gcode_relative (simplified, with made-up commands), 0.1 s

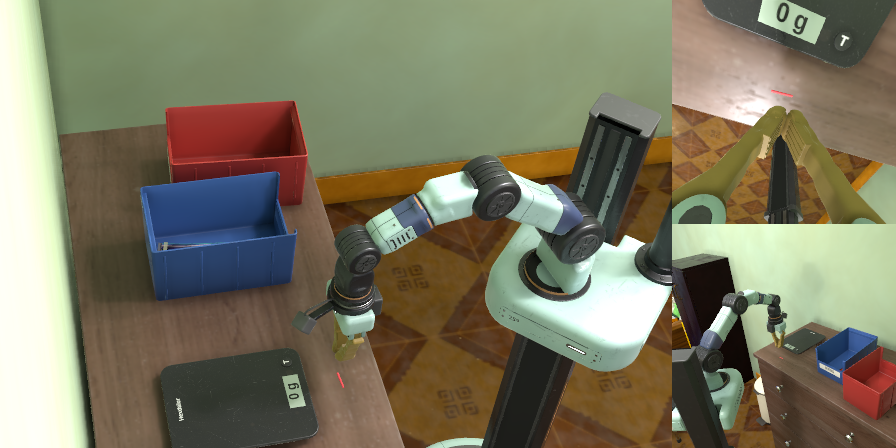R 356 -215 1029, 0 -1 -100, -65 -76 0, 0. Camera 1314 227 2385, -62 -31 -72, -51 85 7

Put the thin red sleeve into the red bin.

G91 G1 X0.2 Y0.0 Z-10.4 A0.0 B0.0 C0.0 S0.1
